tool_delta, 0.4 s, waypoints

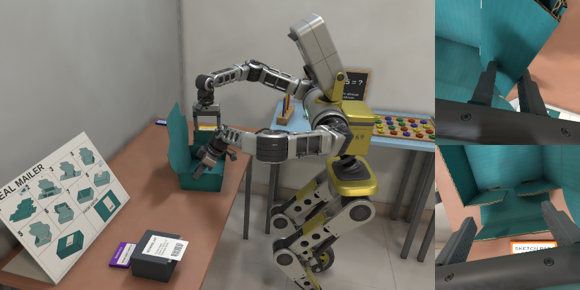R -42 647 1368, 4 100 0, -100 4 9, 84. L -78 730 1148, -52 85 10, -8 7 -99, 27. Base. Camera 1565, 0 47 88, 100 0 0

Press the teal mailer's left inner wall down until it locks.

R495503565500500499504 L500500500498500500499 B500500500
